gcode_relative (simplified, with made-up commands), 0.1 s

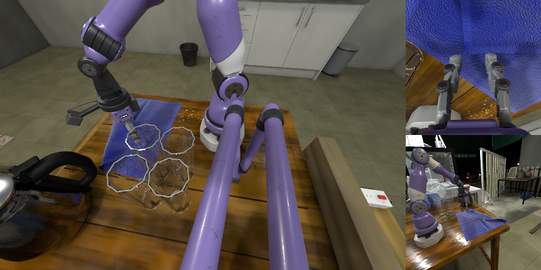R 259 88 64, 1 0 -100, 71 -70 0, 30. Camera 12 325 400, 10 -62 -78, -99 -16 0

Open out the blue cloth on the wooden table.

G4 P0
